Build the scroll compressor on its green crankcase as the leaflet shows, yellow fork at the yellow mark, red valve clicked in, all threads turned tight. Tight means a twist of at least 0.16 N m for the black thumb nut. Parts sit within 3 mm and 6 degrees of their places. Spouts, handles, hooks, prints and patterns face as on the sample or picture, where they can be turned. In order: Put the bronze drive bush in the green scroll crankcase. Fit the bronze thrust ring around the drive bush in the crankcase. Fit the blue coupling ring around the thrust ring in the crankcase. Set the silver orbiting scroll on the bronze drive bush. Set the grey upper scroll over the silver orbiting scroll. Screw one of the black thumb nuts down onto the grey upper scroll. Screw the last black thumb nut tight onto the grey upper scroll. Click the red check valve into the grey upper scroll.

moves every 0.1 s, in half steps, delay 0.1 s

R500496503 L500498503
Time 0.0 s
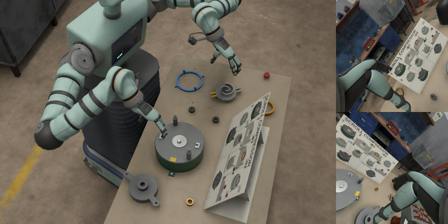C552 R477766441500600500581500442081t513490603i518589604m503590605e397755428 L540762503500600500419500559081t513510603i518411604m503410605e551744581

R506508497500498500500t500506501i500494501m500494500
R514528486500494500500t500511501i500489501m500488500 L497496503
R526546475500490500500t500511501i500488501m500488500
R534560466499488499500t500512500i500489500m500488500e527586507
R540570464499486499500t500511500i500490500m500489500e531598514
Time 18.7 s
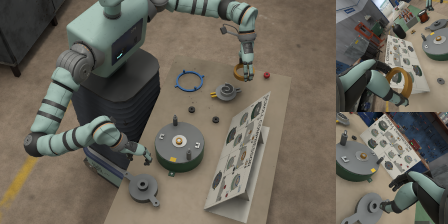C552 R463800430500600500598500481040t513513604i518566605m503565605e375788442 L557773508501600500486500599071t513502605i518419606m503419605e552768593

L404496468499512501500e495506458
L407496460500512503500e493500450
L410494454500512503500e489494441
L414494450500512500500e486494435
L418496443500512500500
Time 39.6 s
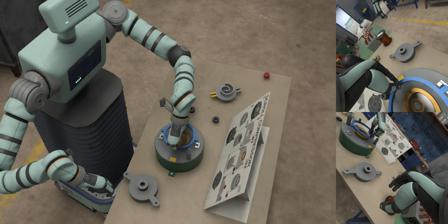C552 R433800401500600500599500488040t513513604i518566605m503565605e344788407 L494810451505599515529484594000t514470605i515455606m505462552e500780536

hold
L499508501501498499500
L500520500501496499500
L501526501500494500500
L500524500500494500500e489520497
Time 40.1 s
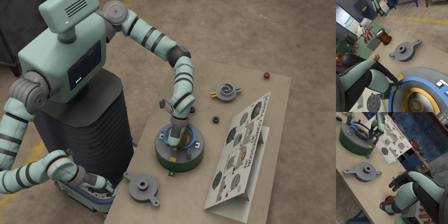C552 R433800401500600500599500488040t513513604i518566605m503565605e344788407 L494812451505599516527483595000t514470605i515455606m505462552e499781536

L499512501
hold
L500496503
L500496503
hold
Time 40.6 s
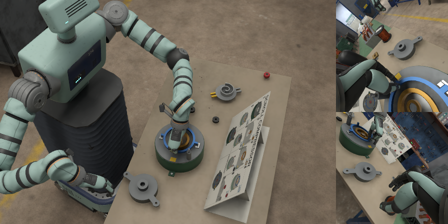C552 R433800401500600500599500488040t513513604i518566605m503565605e344788407 L495816451504599516525483595000t514470605i515455606m505462552e498784536

L500500503
L500502503
L500502503
L500504503
hold
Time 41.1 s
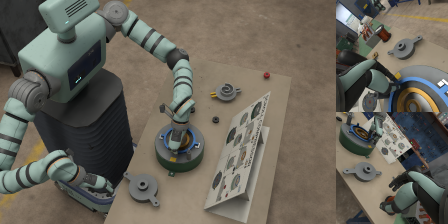C552 R433800401500600500599500488040t513513604i518566605m503565605e345788407 L495817451504599516525483595000t514470605i515455606m505462552e498785537

L500498503
hold
L500498503
L499498504
hold
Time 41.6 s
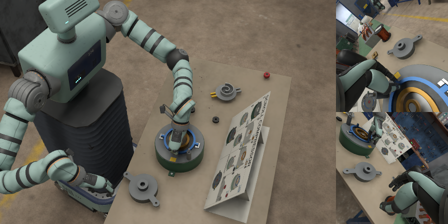C552 R433800401500600500599500488040t513513604i518566605m503565605e344788407 L495818451504599516525483595000t514470605i515455606m505462552e498785537

L497496503
hold
L499498501
L499498501
L499498501
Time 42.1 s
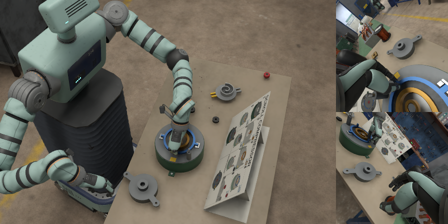C552 R433800401500600500599500488040t513513604i518566605m503565605e345788407 L495818451504599516525483595000t514470605i515455606m505462552e498785537

hold
L500498503
L500500503
L500500503
L499500504
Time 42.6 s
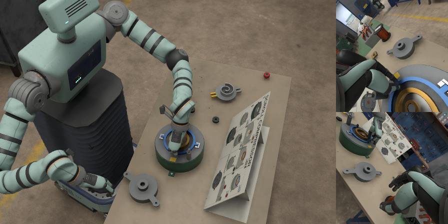C552 R433800401500600500599500488040t513513604i518566605m503565605e345788407 L495819450504599516525483595000t514470605i515455606m505462552e498785537

hold
hold
hold
L500496503t501494498i500505498
L499494501t501500500i500501500
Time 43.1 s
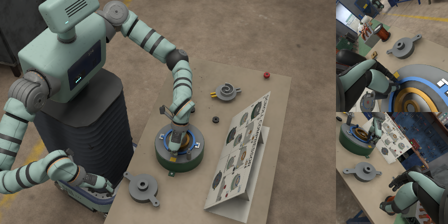C552 R433800401500600500599500488040t513513604i518566605m503565605e344788407 L495819451504599516525483595000t514470605i515455606m505462552e498786537

L499494501499500501500t500501500i500499500
Lt500501500i500498500
L500492503t500502500i500498500
L500486503t500502500i500496500
L500478503t500506499i499488499m500501504
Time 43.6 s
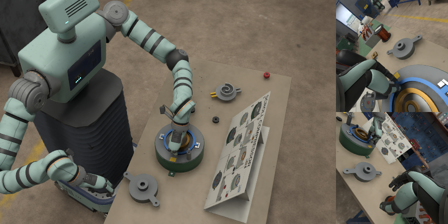C552 R433800401500600500599500488040t513513604i518566605m503565605e345788407 L495818450504599516525484595003t513474605i514455606m505462552e498785537

L500468503496500501500i498486498m500501505
L499454504489500503500t499502499i498492498
L499444507483500503500t499498500i499498499m500500503
L499440507482500504500
L500444506483500506500m500500502
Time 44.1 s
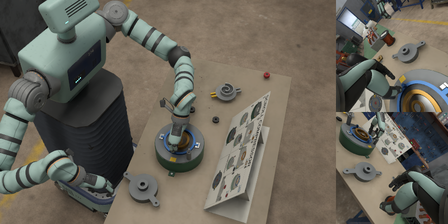C552 R433800401500600500599500488040t513513604i518566605m503565605e345788407 L495809451502600508525492596012t513478604i513444605m505463557e500783539

L501464504489500503500t500499500i500502500
L500486503m500500502
Lm500500502
hold
Lm500501503
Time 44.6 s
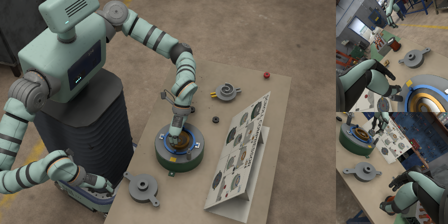C552 R433800401500600500599500488040t513513604i518566605m503565605e344788407 L495801451500600500525500597008t513475605i513446605m506463560e502782541

Lt500504501i500495502m500500505
Lt500514502i501483503m499499518
Lt500526501i503472501m497476538
Lt500530498i503472497m497456539
Lt500524496i504480496m499453526
Lt500514497m500468510
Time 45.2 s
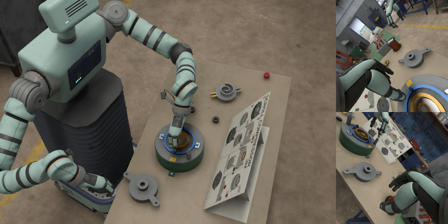C552 R433800401500600500599500488040t513513604i518566605m503565605e344788407 L495801451500600500525500597050t512497606i515421607m503447597e502782541

Li502494498m501482500
Lm500491500
Lm500495499
L500498506t500497501i500499500m500501500
L511500523500502500500
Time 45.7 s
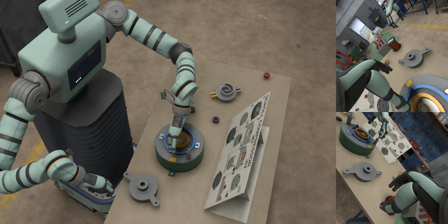C552 R433800401500600500599500488040t513513604i518566605m503565605e344788407 L495801451500600500525500597081t512511603i517414605m503411606e502782541

L524504544
L535508564500504500500
L545510577500506500500e509518561
L547510582500506500500
L549512584500506500500
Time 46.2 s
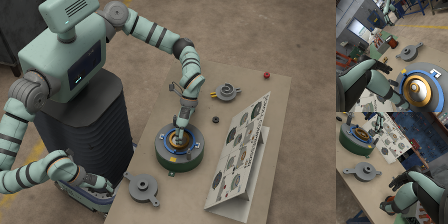C552 R433800401500600500599500488040t513513604i518566605m503565605e345788407 L503803463500600499528500596081t512508604i517413605m503413605e504785553

L549512584501506501500
L549512584
L549512584501504499500
L549512584501506499500e494506554
L547512582500506500500
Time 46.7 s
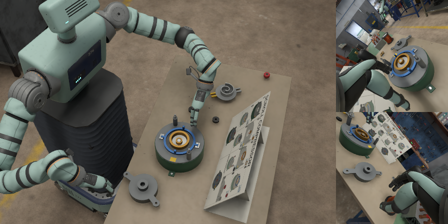C552 R433800401500600500599500488040t513513604i518566605m503565605e344788407 L517807486500600500533500594081t512508604i517413605m503413605e506786573

L547512582501506501500
L549512584501506501500
L549512584501506499500
L547512582501506499500
L546512581500504500500
